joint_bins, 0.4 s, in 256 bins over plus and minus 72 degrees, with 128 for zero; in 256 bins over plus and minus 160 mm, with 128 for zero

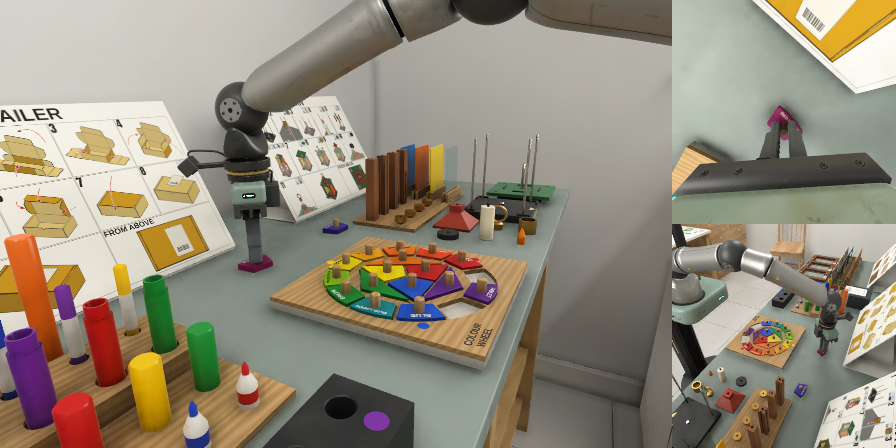R joints 12 68 31 56 -33 63 -25, 728 20 805, 0 0 -100, 66 -75 0, 11. Torso joints 504. Base. Camera 284 486 1040, 50 -81 -29, -85 -52 -3

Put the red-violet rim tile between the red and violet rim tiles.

129 124 128 130 129 130 129 0 128 128 128 128
